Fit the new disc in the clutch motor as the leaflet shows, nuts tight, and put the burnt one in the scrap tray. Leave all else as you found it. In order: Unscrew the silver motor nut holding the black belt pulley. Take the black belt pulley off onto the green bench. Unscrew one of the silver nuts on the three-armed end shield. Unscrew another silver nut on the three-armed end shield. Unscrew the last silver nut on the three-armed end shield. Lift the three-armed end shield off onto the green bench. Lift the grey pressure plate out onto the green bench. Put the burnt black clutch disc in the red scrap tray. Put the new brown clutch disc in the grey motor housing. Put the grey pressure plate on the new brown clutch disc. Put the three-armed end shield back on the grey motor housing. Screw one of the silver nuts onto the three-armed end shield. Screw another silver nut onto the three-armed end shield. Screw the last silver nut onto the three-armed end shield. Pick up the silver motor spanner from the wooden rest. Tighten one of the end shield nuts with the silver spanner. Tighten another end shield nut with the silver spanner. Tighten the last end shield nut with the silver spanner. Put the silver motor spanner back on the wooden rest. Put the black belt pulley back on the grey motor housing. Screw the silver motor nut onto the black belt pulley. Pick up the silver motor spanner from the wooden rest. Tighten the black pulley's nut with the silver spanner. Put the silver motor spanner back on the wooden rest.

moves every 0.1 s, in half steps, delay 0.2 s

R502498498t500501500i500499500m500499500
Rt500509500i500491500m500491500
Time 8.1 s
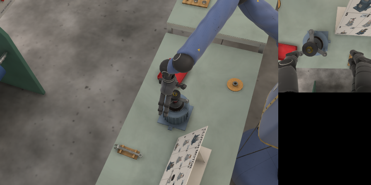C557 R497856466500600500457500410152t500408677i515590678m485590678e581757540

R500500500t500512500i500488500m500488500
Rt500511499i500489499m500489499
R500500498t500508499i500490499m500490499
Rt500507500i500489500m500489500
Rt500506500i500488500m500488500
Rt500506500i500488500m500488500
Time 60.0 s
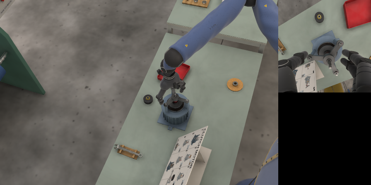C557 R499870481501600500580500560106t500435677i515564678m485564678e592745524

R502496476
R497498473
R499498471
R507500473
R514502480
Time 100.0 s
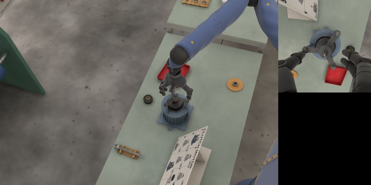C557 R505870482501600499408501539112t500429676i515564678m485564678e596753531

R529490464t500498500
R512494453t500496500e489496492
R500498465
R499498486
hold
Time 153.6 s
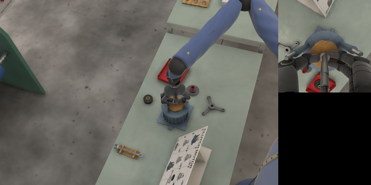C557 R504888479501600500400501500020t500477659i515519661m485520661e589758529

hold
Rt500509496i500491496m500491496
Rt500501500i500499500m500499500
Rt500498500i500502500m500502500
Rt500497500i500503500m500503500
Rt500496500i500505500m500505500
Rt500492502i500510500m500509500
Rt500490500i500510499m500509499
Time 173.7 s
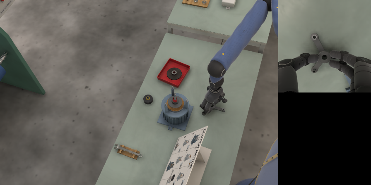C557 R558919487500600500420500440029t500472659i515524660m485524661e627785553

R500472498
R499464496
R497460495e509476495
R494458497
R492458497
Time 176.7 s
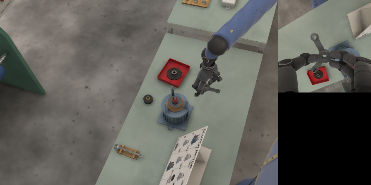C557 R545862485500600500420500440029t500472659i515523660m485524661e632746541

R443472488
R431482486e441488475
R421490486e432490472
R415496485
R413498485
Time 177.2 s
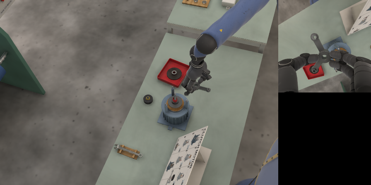C557 R530855483500600499420500440029t500472659i515523660m485524661e621741535

R422500484
R433500486
R455502490
R477502494e480502488
R492500497e493500495
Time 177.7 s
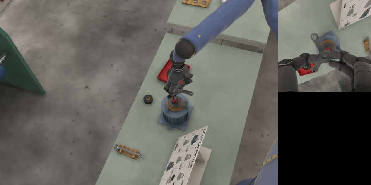C557 R508855479501600499420500440029t500472659i515523660m485524661e602741527

hold
hold
hold
R499500496
R499506496
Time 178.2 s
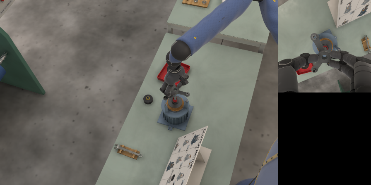C557 R505856479500600500420500440029t500472659i515523660m485524661e599741525

R499516496
R501524496
R501530496
R501530496
R501522496
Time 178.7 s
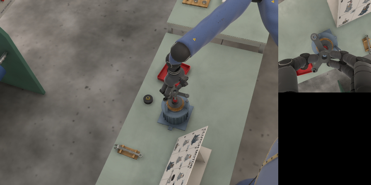C557 R504860479500600500420500440029t500472659i515523660m485524661e598743526

R503512496
R503504496
hold
hold
R498496498
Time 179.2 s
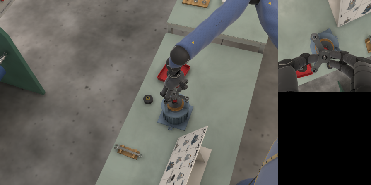C557 R504866478500600499420500440029t500472659i515523660m485524661e596747527

R498496498502502500500
hold
hold
hold
R500500498
R500504498
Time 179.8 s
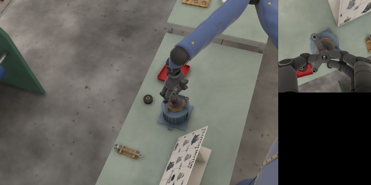C557 R504866478500600500420500441029t500472659i515523660m485524661e596746527

R500508498
R501510496
R501510496e496506501
R501512496
R500506498500498500500
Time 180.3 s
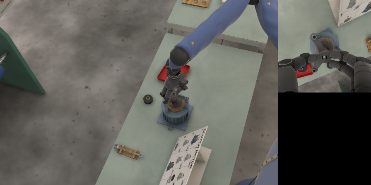C557 R504867479500600500420500441029t500472659i515524660m485524661e595747527

hold
hold
R501498496
R501500496
R501504496
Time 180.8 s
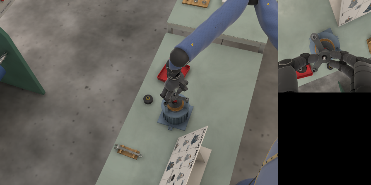C557 R504869479500600500420500440029t500472659i515524660m485524661e595748527

R501506496
R500508498
R500510498t500520488i500486494m500485493
R500508498
R500506498
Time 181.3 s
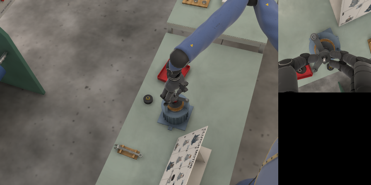C557 R504872478500600500420500440029t500472659i515524660m485524661e594749528

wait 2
Rt500510495i500492497m500492497
Rt500500501i500499500m500499500
R500504498t500498500i500502500m500501500
Rt500497500i500503500m500503500
Rt500496500i500505500m500505500
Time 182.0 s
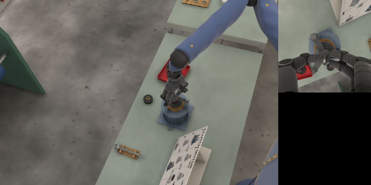C557 R504872479500600500420500440029t500472659i515524661m485524661e594750528

Rt500494500i500506500m500507500
Rt500496500
Rt500499500m500502499
Rt500501500
Rt500502500i500500499
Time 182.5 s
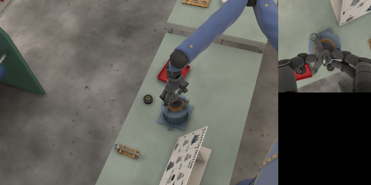C557 R504873479500600500420500440042t500466659i515531661m485531661e594750528

R501498496
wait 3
R500482498
R500462498
R501438496e516468491
R501424496e519458485
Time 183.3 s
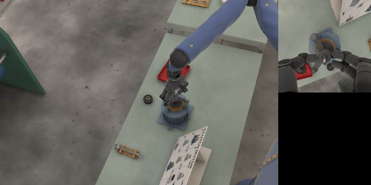C557 R504871479500600500420500440040t500468659i515530660m485531660e594750528

R500432498
R500454498
R500478498
hold
hold
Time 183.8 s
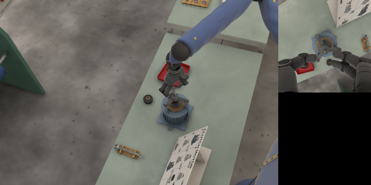C557 R504856479500600500420500440040t500468659i515530660m485531660e599741525

R501496496
hold
hold
Rt500498503i500503503m500502503
Rt500487511i500515512m500515512
Rt500464520i500537519m500537519
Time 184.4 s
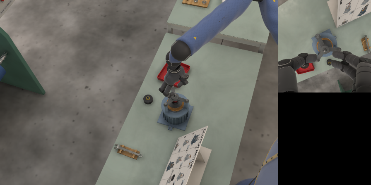C557 R504855479500600500420500440040t500468659i515530660m485531660e599741525

Rt500452516i500545516m500545516
Rt500456506i500539507m500539507
Rm500521500
Rt500488497i500513498m500513498
hold
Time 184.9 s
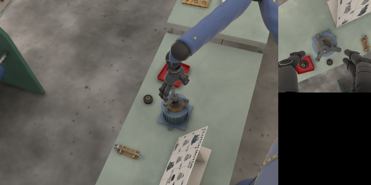C557 R504856479500600500420500440135t500420679i515578680m485578680e599741525

hold
R501498496500506500500t500508500i500492500m500491500
R503500496500512500500t500513500i500488500m500488500
R505504495500522500500t500512500m500490499
R507506493500530500500t500509500i500491499m500491499
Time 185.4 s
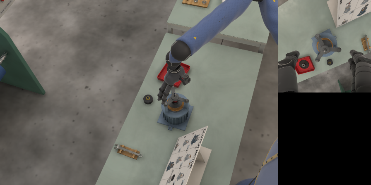C557 R504856478500600500419500441152t500410677i515588679m485588679e599741525

R509508494500540500500t500507499i500490499m500490499e500514510
R511510494500546500500t500506500i500489500m500489500e502514511
R514510492500550500500t500506500i500496500m500495500e503508507
R514510492500552500500t500506500i500495500m500495500e505490495
R511508494500552500500t500500501i500498500m500498500e505492497
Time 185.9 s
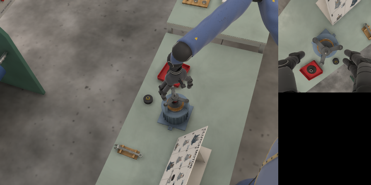C557 R506858478500600500405500469120t500427677i515570678m485570678e599743527

R512508492500550500500t500507502i500489501m500489501e503510507
R511512494500548500500t500502500i500498500m500498500e501522514
R509514494500544500500t500503499e500524514
R507518493500536500500t500503499i500498500m500498500e498522512
R507522493500526500500t500514500i500489500m500489500
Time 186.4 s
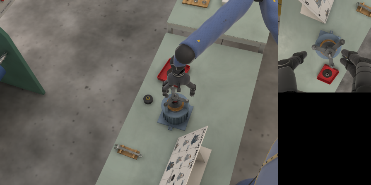C557 R509861477500600500401500517105t500434678i515561679m485561679e600744528

R505522495500516500500t500500499i500501500m500502500
R503522496500508500500
R501516496t500493499
R501510496t500497500
hold
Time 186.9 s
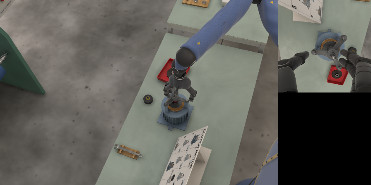C557 R511868476500600500408500539101t500437677i515561679m485561679e599749530

hold
hold
hold
R498498520
R493498537
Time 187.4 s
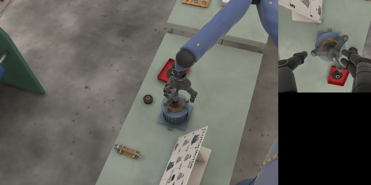C557 R511869476500600500408500539107t500434677i515563678m485564678e599749530

R480502535
R468504521e483504495
R474502497
R490498478
R504498476
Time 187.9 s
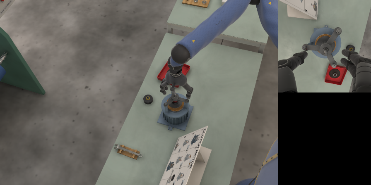C557 R506870483500600499408501539107t500434677i515564678m485564678e598751531

R510498477
R507498473t500497500
R502498468t500494500
R491498468t500495500
R483500479
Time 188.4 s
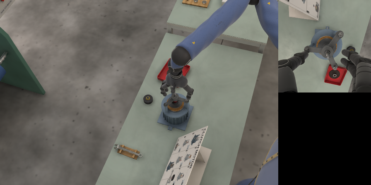C557 R507870480501600500407501536108t500433676i515564678m485564678e597750530

R481500491t500504501
R482500497t500506501
R483498493t500509501
R489498484t500511501
R510496479502500502500t500511501e502496498
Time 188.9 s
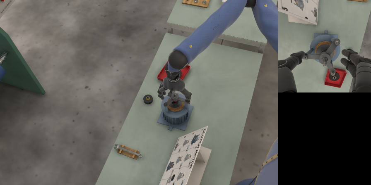C557 R503870475501600499408501539115t500426676i515564678m485564678e592751527

R533492486t500504500e523492508
R543490522t500499500e544498524
R536494559t500497500e553508534
R504502556t500497500e525512521
R472506530e488512500
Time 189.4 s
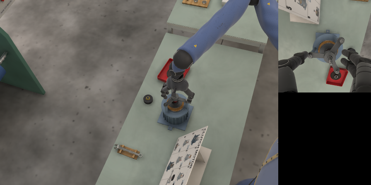C557 R508869477500600500408500539106t500436677i515564678m485564678e596749529

R470504497
R488500478
R507496475
R511494473
R507496473
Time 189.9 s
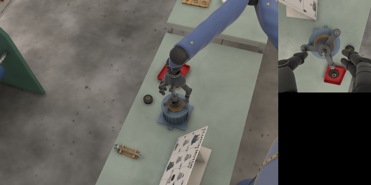C557 R505871482501600500407500537105t500436677i515564678m485564678e597750530

R499496469t500497499
R490498474
R485500481t500504500
R483500491t500506501
R480498496t500508501
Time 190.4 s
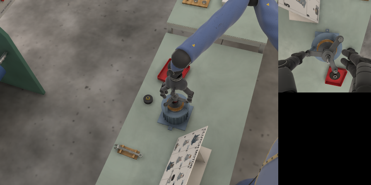C557 R506870476500600500407500538113t500428676i515564678m485564678e595750529

R481498493t500509501e485500491
R485498483t500512502
R508496479t500510501
R533492486t500504501
R545490522t500498500
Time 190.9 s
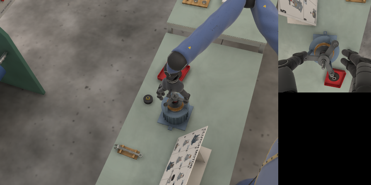C557 R502870474501600500408501539105t500436677i515564678m485564678e591750526

R536494559t500496500e553504532
R504502556e525506517
R473506528
R470504497
R488498478
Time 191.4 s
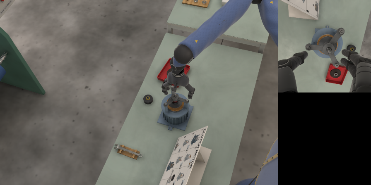C557 R508870483499600499408500539106t500435677i515564678m485564678e600750531

R506496477
R510496475
R507496473t500497499
R499496469t500495499
R489498472
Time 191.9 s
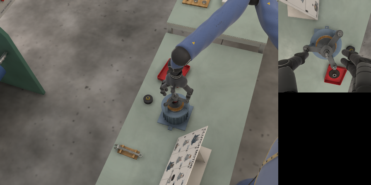C557 R507870481500600500407500537105t500436677i515564678m485564678e597750530

R485500481
R483500491t500505501
R482498497t500507501
R481498491t500509502e485500491
R485498483t500511502
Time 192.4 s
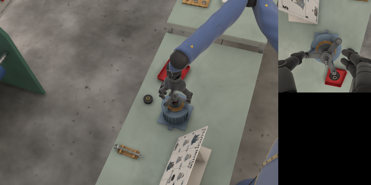C557 R504870476501600500408501538114t500427675i515564678m485564678e593751528

R508496479t500510501
R534492482t500504500
R544490502t500498500
R541494520e539500521
R523498516t500497500
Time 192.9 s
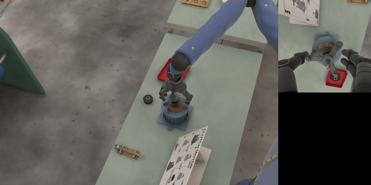C557 R506870473500600500408500539103t500438677i515564678m485564678e593750527

hold
hold
hold
R501496518
R497498540
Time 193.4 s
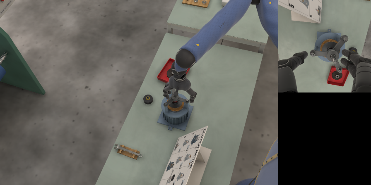C557 R510870476500600500408500539107t500435677i515564678m485564678e598749530

R481502537
R468504521
R472502497
R487498479e483498491
R504496476
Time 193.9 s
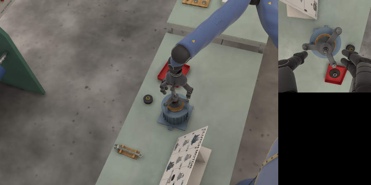C557 R506870483500600499408500539107t500435677i515564678m485564678e598751531

R511496473
R507496471t500497499
R499498469t500495499
R491500472
R485500481
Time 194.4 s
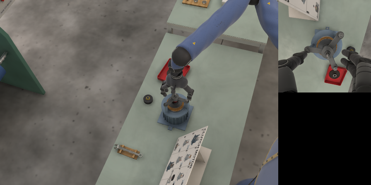C557 R507870479500600500407500537110t500431676i515564678m485564678e596750530

R483500493t500505501
R482498497t500507501
R483498491t500509501
R487498483t500511501
R510496479t500509501e502496498
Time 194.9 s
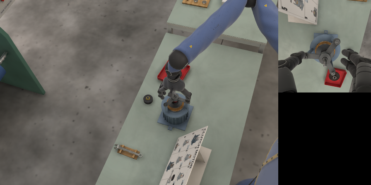C557 R503870475501600500408501539113t500428676i515564678m485564678e592751528

R535492486t500502501e523492508
R545490522t500498500e546500526
R536494559t500497500e553508534
R502502555t500497500e523512518
R473506528e488512500
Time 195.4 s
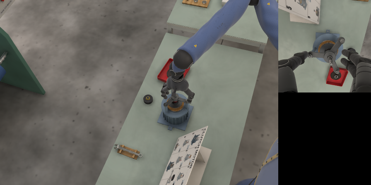C557 R509869477500600500408500539105t500436677i515564678m485564678e596749529

R470504497e475508492
R487500479e483502493
R504496476
R511496473
R507496471t500498499
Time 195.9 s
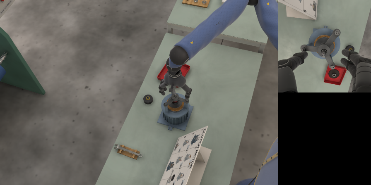C557 R505871482501600500407500538106t500436677i515564678m485564678e596750530

R499498469t500497499
R490500476
R487500483
R483500491t500506501
R482498497t500507501
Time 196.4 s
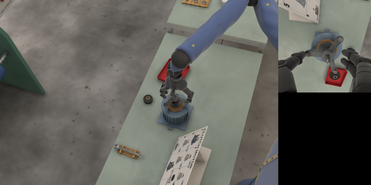C557 R506870476501600500407501538113t500429676i515564678m485564678e595750529

R481498491t500509502
R485498483t500511502
R508496479t500509501
R535492486t500502500e523494510
R545492522t500497500e546496525
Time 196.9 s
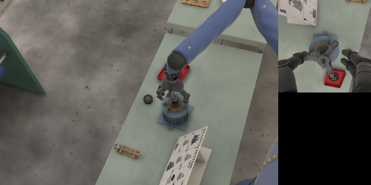C557 R502870474501600500408501539105t500437677i515564678m485564678e591751527

R537494557e553506532
R504502556t500497500e525512519
R472506530
R470504497
R486498477
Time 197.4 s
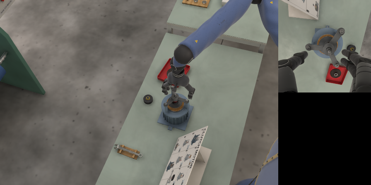C557 R508870483499600499408500539107t500435677i515564678m485564678e600750531

R504496476
R511496473t500499499
R507496471t500497499
R499498469t500496499
R490500474
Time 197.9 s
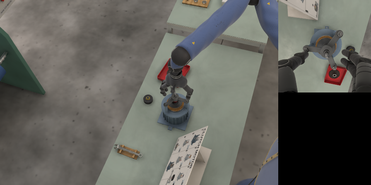C557 R507870481500600500407500537106t500435677i515564678m485564678e597751530

R485500483
R483500493t500505501
R482498497t500506501
R481498491t500508502e485500491
R487500481t500510502e487498492
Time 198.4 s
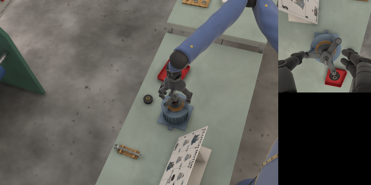C557 R504870476501600500408501538114t500428675i515564678m485564678e593751528

R510496477t500509502
R534492482t500503500
R544490502t500499500
R539494519t500497499
R523498516
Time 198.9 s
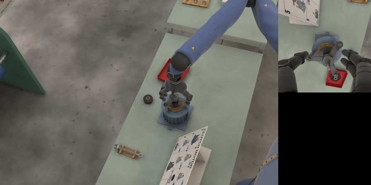C557 R506870473500600500408500539104t500437677i515564678m485564678e593750527

hold
hold
hold
R500484498
R500472500500494500500e507484495
